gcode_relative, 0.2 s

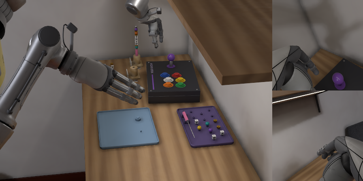R 533 -350 1123, 60 45 -66, 61 -79 2, 104, tips 9 -10 133, 25 112 135, 7 113 135, -11 113 131. L 727 392 941, 20 -11 -97, -41 -91 2, 30, tips 13 -19 134, 16 -83 135, 7 -47 80, -11 -44 71. Base. Camera 488 -1433 1680, 6 88 -47, 100 -9 -2

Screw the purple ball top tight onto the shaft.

T2 G91 G1 X-26.5 Y-2.7 Z6.9 A-2.9 B-5.8 C-3.7 S30.1
